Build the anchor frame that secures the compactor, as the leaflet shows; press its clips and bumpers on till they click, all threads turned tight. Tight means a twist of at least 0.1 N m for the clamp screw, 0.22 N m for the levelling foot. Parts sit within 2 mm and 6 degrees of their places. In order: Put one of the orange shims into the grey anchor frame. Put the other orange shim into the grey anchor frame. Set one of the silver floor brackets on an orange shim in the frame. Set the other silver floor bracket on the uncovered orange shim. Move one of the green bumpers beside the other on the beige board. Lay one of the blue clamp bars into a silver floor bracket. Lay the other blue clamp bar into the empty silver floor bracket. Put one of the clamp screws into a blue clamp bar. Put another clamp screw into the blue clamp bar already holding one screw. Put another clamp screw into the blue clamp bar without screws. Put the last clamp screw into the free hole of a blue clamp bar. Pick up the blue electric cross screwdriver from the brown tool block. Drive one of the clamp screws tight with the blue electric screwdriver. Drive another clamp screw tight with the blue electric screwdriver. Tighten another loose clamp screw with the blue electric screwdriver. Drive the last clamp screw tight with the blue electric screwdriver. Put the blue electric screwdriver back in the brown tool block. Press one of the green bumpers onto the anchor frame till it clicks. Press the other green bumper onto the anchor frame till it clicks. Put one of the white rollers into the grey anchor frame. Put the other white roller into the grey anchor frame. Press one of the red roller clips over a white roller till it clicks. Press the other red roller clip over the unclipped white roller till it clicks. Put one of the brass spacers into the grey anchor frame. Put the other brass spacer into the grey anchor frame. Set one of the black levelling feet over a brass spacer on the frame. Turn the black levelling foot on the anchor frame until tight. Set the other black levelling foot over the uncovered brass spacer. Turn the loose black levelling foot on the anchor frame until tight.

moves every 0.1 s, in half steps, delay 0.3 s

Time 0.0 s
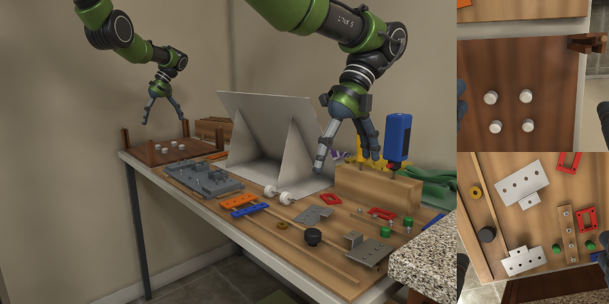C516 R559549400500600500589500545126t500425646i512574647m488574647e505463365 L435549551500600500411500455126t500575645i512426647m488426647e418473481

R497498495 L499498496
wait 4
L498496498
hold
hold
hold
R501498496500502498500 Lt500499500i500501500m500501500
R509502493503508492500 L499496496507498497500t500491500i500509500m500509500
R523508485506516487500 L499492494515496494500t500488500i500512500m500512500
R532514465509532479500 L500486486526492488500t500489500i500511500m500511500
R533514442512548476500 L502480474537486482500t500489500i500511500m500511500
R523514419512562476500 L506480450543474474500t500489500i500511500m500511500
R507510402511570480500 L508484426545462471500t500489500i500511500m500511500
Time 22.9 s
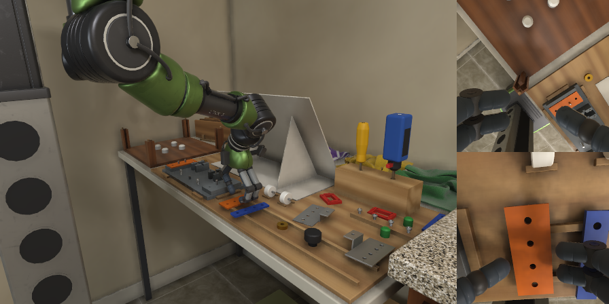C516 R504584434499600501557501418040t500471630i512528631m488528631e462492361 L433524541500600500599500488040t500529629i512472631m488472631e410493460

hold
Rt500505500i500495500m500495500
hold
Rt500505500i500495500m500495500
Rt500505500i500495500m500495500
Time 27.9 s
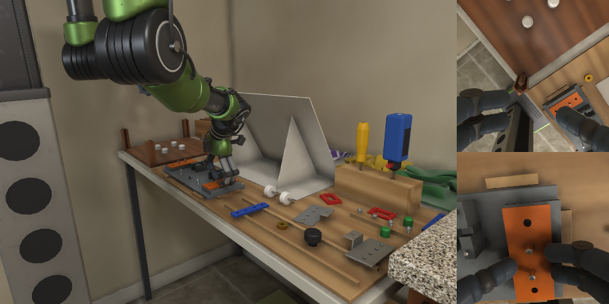C516 R492581456500600502557501418026t500478630i512518629m488523631e470493367 L433525541500600500599500488040t500529629i512472631m488472631e410493460

R500500498t500502499m500498499
Rt500499500i500501500m500501500
Rt500498500i500502500m500502500
Rt500496500i500504500m500504500
Rt500495500i500505500m500505500
Rt500492500i500511501m500508501
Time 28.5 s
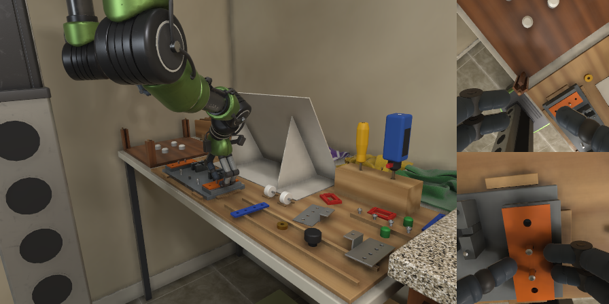C516 R492581456500600502557501418027t500477630i512518629m488524631e470493368 L433525541500600500599500488040t500529629i512472631m488472631e410493460

Ri500510501m500505500
R498498498
Rm500501499
hold
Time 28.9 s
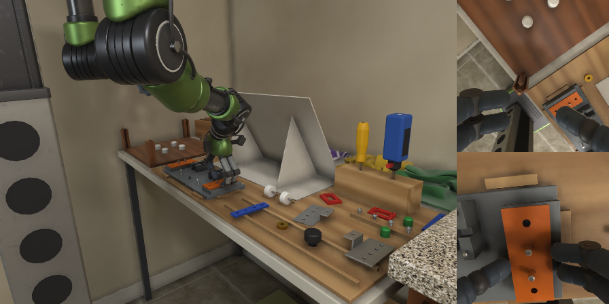C516 R492581456500600502557502418043t500469630i512528630m488531632e470493368 L433525541500600500599500488040t500529629i512472631m488472631e410493460

R501482496500494500500
R503464494502486500500i500501501
R515456484502464500500
R529462468500442500500
R543476456500422500500
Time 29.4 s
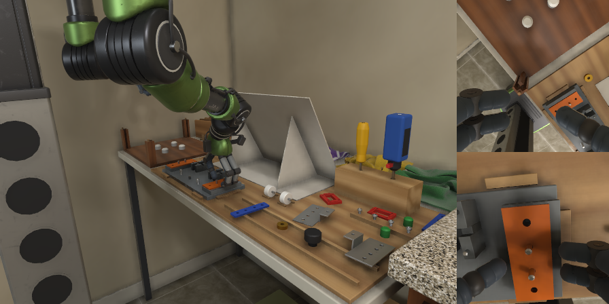C516 R492580456500600502558502419046t500468630i512531630m488532631e470493367 L433525541500600500599500488040t500529629i512472631m488472631e410493460

R551488449500412500500
R551496449500408498500
R549498449503408496500
R546498451505408493500
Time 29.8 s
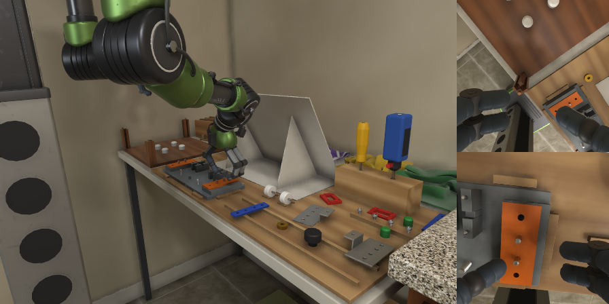C516 R497575452499600502580502440047t500468630i512532631m488532631e470493369 L433525541500600500599500488040t500529629i512472631m488472631e410493460

R544500450506408489500
R542500452508408485500
R542500454507408483500
R540500454505408483500
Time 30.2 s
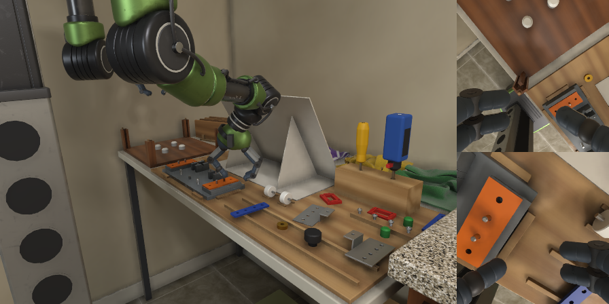C516 R505574444500600504599500486047t500468630i512532631m488532631e473493373 L433525541500600500599500488040t500529629i512472631m488472631e410493460

R541500456503410482500
R541500456498410486500
R541500456494408487500
R541500456492408487500
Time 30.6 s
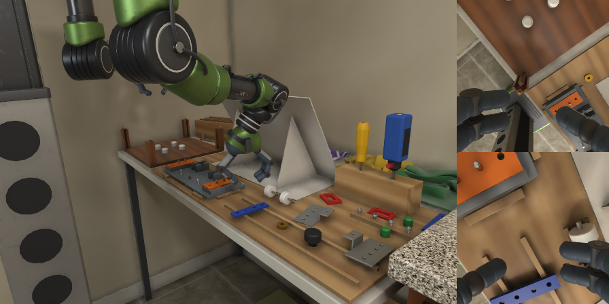C516 R512575437506599510593491535047t500468630i512532631m488532631e473493373 L433525541500600500599500488040t500529629i512472631m488472631e410493460

R541500456490408488500
R541500456490408488500
R541500456487408490500
R543500456485408494500
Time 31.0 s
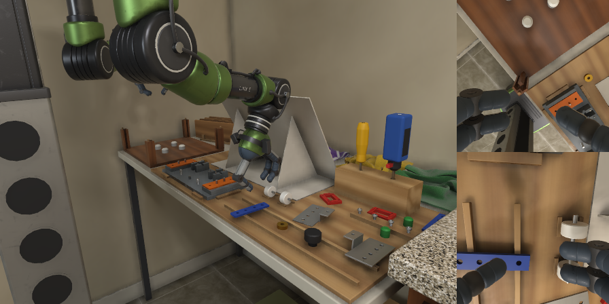C516 R519575431508599512565486575047t500468630i512532631m488532631e473493373 L433525541500600500599500488040t500529629i512472631m488472631e410493460

R543500456482408497500
R546500455481408503500
R546500455481408507500
R548500451483408505500
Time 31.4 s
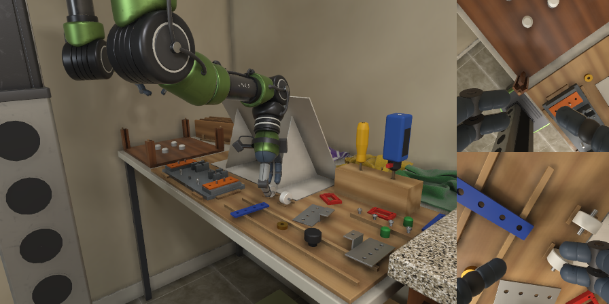C516 R526575424507599509520489597047t500468630i512532631m488532631e472493372 L433525541500600500599500488040t500529629i512472631m488472631e410493460

R549502449485408504500
R549508447490410500500
R547516449494412499500
R535526459498428498500
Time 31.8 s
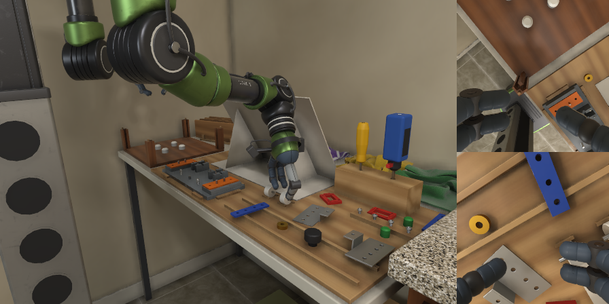C516 R533575417501600502471498596047t500468630i512532631m488532631e471493372 L433525541500600500599500488040t500529629i512472631m488472631e410493460

R520534475500446498500
R508532487500468498500
hold
hold
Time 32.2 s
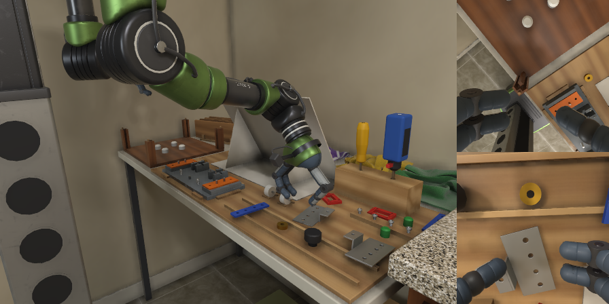C516 R540578410500600499432501573047t500468630i512532631m488532631e467493369 L433524541500600500599500488040t500529629i512472631m488472631e410493460

hold
hold
hold
R498502500
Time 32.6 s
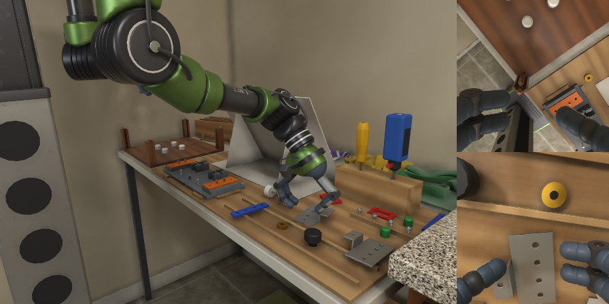C516 R541581409501600499425501566047t500468630i512532631m488532631e467493368 L433525541500600500599500488040t500529629i512472631m488472631e410493460

R498508500
R498512498
R500514498
R500514498
R500514498
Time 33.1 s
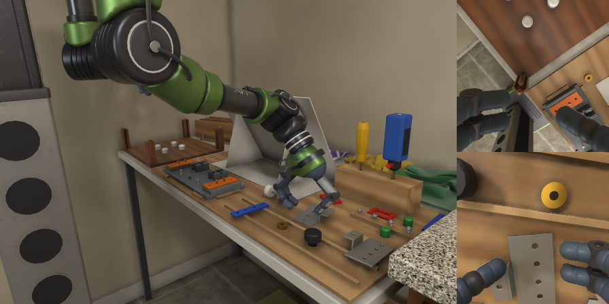C516 R541582409501600499425501566047t500468630i512532631m488532631e467493369 L433525541500600500599500488040t500529629i512472631m488472631e410493460

R498516498
R498514498
R498516498
R498514498
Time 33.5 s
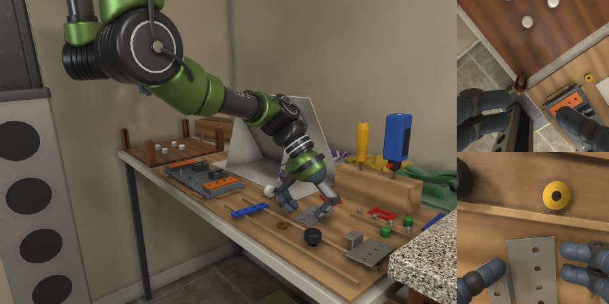C516 R541585409501600499425501566047t500468630i512532631m488532631e468493369 L433525541500600500599500488040t500529629i512472631m488472631e410493460

R500516498
R500514498
R498514498
R498498498
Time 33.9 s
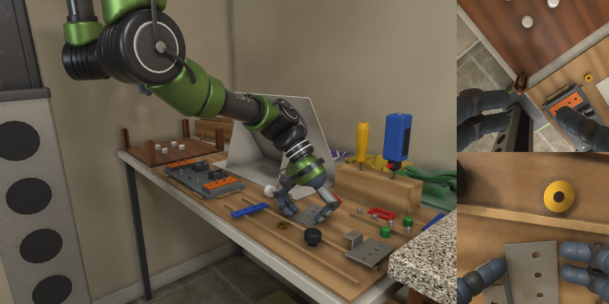C516 R541588409501600499425501566047t500468630i512532631m488532631e469493370 L433525541500600500599500488040t500529629i512472631m488472631e410493460

Rt500499500
hold
hold
hold
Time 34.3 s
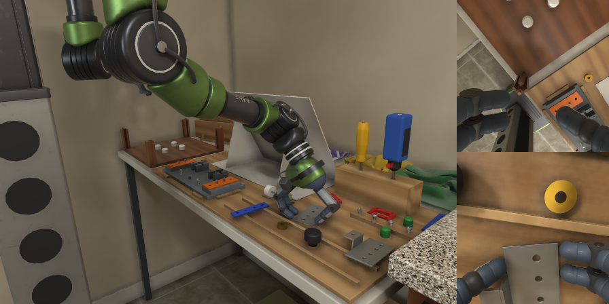C516 R541588409501600499425502566047t500468629i512532631m488532630e469493370 L433525541500600500599500488040t500529629i512472631m488472631e410493460

hold
R498498500t500502500i500499500m500498500
Rt500505500i500496500m500495500
R500498500i500495500
Rt500505500i500495500m500495500
Rt500505500i500495500m500495500
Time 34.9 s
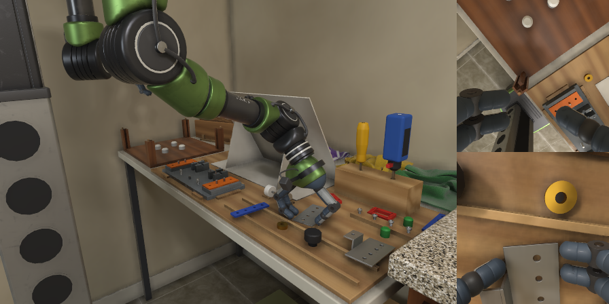C516 R541588409501600499425501566046t500468629i512531631m488531631e469493370 L433524541500600500599500488040t500529629i512472631m488472631e410493460

Rt500505500i500498500m500501500
Rt500503499i500498499m500498499
Rt500508496i500493497m500493497
Rt500513493i500489495m500489496
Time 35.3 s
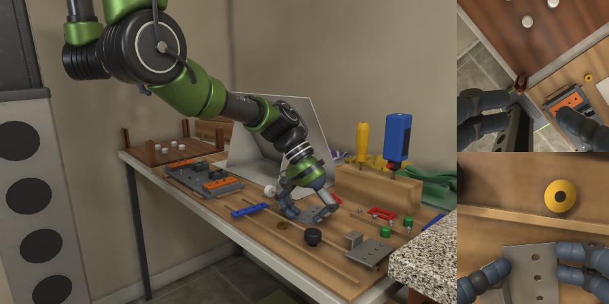C516 R541587409501600499425502566038t500473630i512527631m488528631e469493370 L433525541500600500599500488040t500529629i512472631m488472631e410493460

Rt500515492i500488495m500488495
hold
Ri500487495
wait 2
R498474500500502500500
R496448501
R477418517500506498500
R452406533500508500500
R422422559500512500500
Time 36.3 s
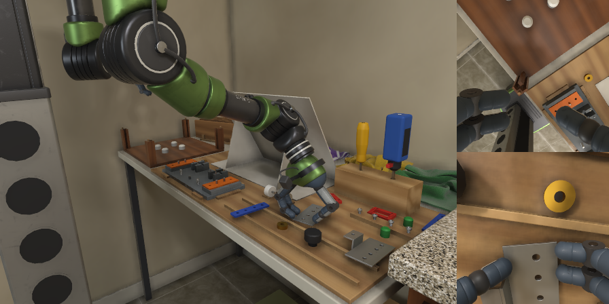C516 R541585409501600499426501567038t500473630i512527631m488528631e468493370 L433525541500600500599500488040t500529629i512472631m488472631e410493460

R397450577500514500500
R382478591500514500500
R376492596500514500500
R374498595500514502500
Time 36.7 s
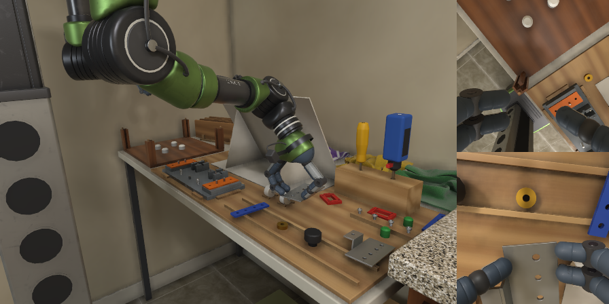C516 R532573416502600499429502571038t500473630i512527631m488528631e466492365 L433524541500600500599500488040t500529629i512472631m488472631e410493460

R371500597502516502500
R372500595502516502500
R371500597502516502500
R374502593500514502500
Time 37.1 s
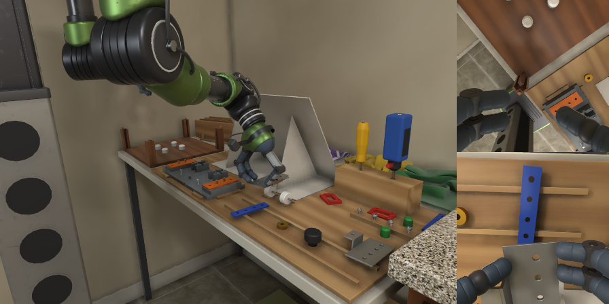C516 R512572431502600498435502576038t500473630i512527631m488528631e471493368 L433525541500600500599500488040t500529629i512472631m488472631e410493460

R383506587500512502500
R411518565
R443528542502506502500
R471526520
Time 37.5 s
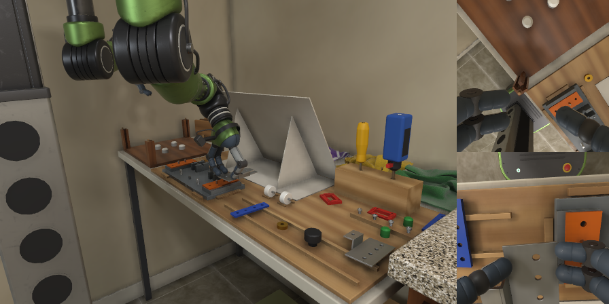C516 R493572446502600498441502581038t500473629i512527631m488528631e473493378 L433525541500600500599500488040t500529629i512472631m488472631e410493460

hold
R496506499
R498502498500500500500
R500500498
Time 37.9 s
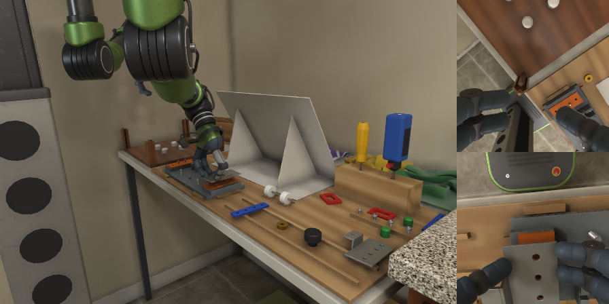C516 R486576451501600499443502582038t500473630i512527631m488528631e473492385 L433525541500600500599500488040t500529629i512472631m488472631e410493460

hold
hold
hold
hold
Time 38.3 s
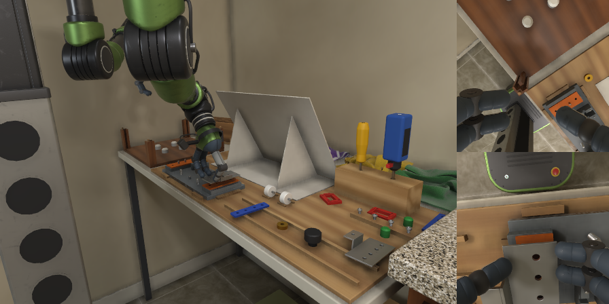C516 R486576452501600499443502582038t500473630i512527631m488528631e473492385 L433525541500600500599500488040t500529629i512472631m488472631e410493460

R499500496502500498500
R499502496
R498506498
R498508498
R498510498
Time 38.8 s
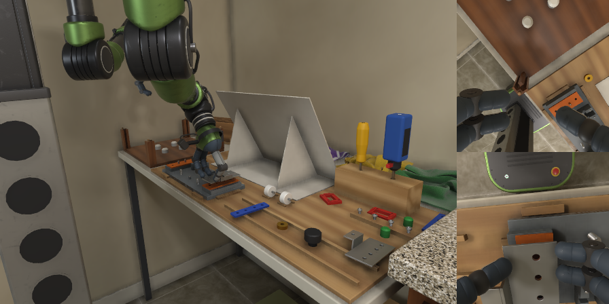C516 R486577451501600499443502582038t500473630i512527631m488528631e473492385 L433525541500600500599500488040t500529629i512472631m488472631e410493460

R500510498
R500512498
R500512498
R498512498
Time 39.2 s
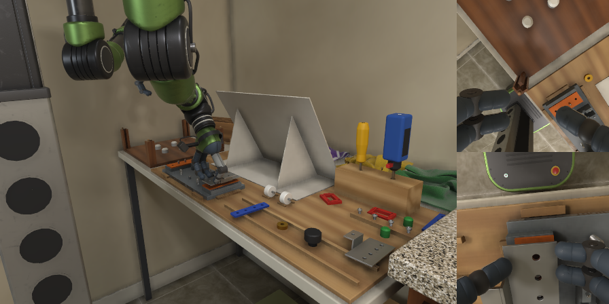C516 R485578451501600499443501582038t500473630i512527631m488528631e473492385 L433525541500600500599500488040t500529629i512472631m488472631e410493460

R498510498
R498506498
hold
hold
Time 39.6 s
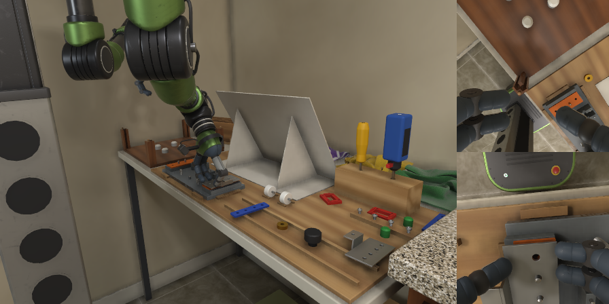C516 R486580451501600499443501582038t500473630i512527631m488528631e473492386 L433525541500600500599500488040t500529629i512472631m488472631e410493460

hold
R498502498t500508497i500493498m500494498
Rt500500501i500499500m500499500
Rt500498500i500502500m500502500
Rt500497500i500503500m500503500
Rt500495500i500505500m500505500
Rt500496500m500503500
Rt500497500i500502500
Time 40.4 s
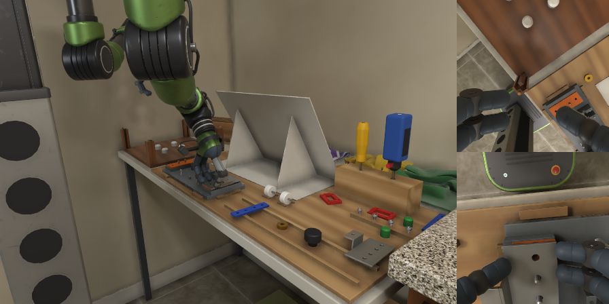C516 R485581452502600499443501582040t500472629i512529631m488529631e473492387 L433525541500600500599500488040t500529629i512472631m488472631e410493460

R500500498t500498500
R501486496502504500500t500499500
R501464496504510499500
R515446482512524500500
R541444460524544500500
